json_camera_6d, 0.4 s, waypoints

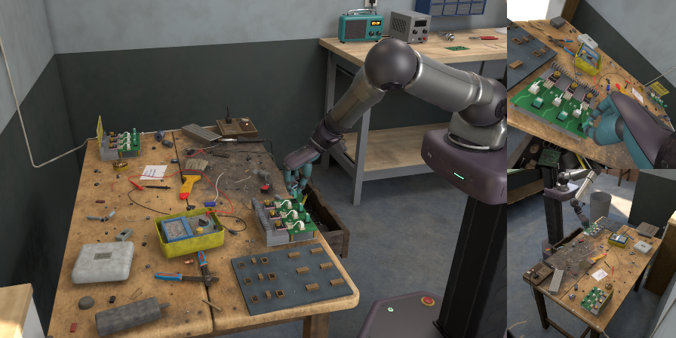R 119 62 1287, -4 90 44, -99 4 -17, 0, tips 16 38 124, 17 57 126, 6 45 62, -10 43 56, -22 42 51. Base. Camera 714, -1 -89 -46
{"arm": {"position": [0.119, 0.062, 1.287], "rotation": [0.167, 0.443, -0.881, -0.985, 0.041, -0.167], "gripper": 0.000, "thumb": [0.016, 0.038, 0.124], "index": [0.017, 0.057, 0.126], "middle": [0.006, 0.045, 0.062], "ring": [-0.010, 0.043, 0.056], "little": [-0.022, 0.042, 0.051]}, "base": [0.000, 0.000, 0.000]}

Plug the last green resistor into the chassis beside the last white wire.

{"arm": {"position": [0.120, 0.069, 1.291], "rotation": [0.168, 0.444, -0.880, -0.983, 0.014, -0.181], "gripper": 0.000, "thumb": [0.017, 0.048, 0.121], "index": [0.017, 0.048, 0.122], "middle": [0.006, 0.045, 0.062], "ring": [-0.011, 0.043, 0.055], "little": [-0.021, 0.041, 0.051]}, "base": [0.000, 0.000, 0.000]}
